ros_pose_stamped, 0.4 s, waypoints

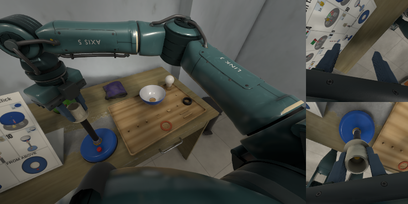R 407 99 226, 1 0 -100, 72 -70 0, 38. L 381 360 300, 1 0 -100, -85 -52 -1, 64. Base. Head -22 45. Camera 105 -30 501, 66 -26 -71, -37 -93 0
right_pose: {position: {x: 0.4067, y: 0.0993, z: 0.2262}, orientation: {x: 0.921, y: 0.390, z: 0.003, w: 0.000}}
right_gripper: {position: 0.0377}
left_pose: {position: {x: 0.3807, y: 0.3604, z: 0.3005}, orientation: {x: -0.871, y: 0.491, z: -0.005, w: 0.003}}
left_gripper: {position: 0.0638}
base: {forward: 0.0000, left: 0.0000, turn_left: 0.000}
head: {pan: -0.380, tilt: 0.784}

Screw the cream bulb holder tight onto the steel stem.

right_pose: {position: {x: 0.4067, y: 0.0993, z: 0.2263}, orientation: {x: 0.998, y: -0.064, z: 0.003, w: 0.002}}
right_gripper: {position: 0.0282}
left_pose: {position: {x: 0.3807, y: 0.3605, z: 0.3004}, orientation: {x: -0.871, y: 0.491, z: -0.005, w: 0.003}}
